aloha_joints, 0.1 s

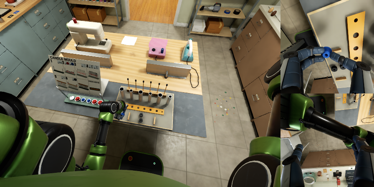R joints 29 79 128 20 115 -14, 234 -343 1587, 0 0 -100, 100 0 0, 126, tips 0 -75 146, 12 74 147, -12 74 147. L joints 4 -19 115 21 -63 152, 398 197 931, -4 -6 -100, 93 -37 -1, 11, tips 0 14 129, 12 -15 130, -12 -13 130. Torso joints 779. Base. Head 10 59. Camera 100 11 1769, 51 9 -86, 18 -98 0
[0.065, -0.326, 2.010, 0.369, -1.095, 2.659, 0.09, 0.000, 0.014, 0.129, 0.012, -0.015, 0.130, -0.012, -0.013, 0.130, 0.499, 1.386, 2.231, 0.348, 2.006, -0.242, 1.00, 0.000, -0.075, 0.146, 0.012, 0.074, 0.147, -0.012, 0.074, 0.147, 0.779, 0.000, 0.000, 0.000, 0.182, 1.026]

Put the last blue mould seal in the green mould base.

[0.343, -0.314, 2.066, 0.461, -1.243, 2.480, 0.00, 0.000, 0.009, 0.126, 0.012, -0.011, 0.128, -0.012, -0.009, 0.128, 0.498, 1.385, 2.231, 0.348, 2.006, -0.242, 1.00, 0.000, -0.075, 0.146, 0.012, 0.074, 0.147, -0.012, 0.074, 0.147, 0.779, 0.000, 0.000, 0.000, 0.181, 1.026]
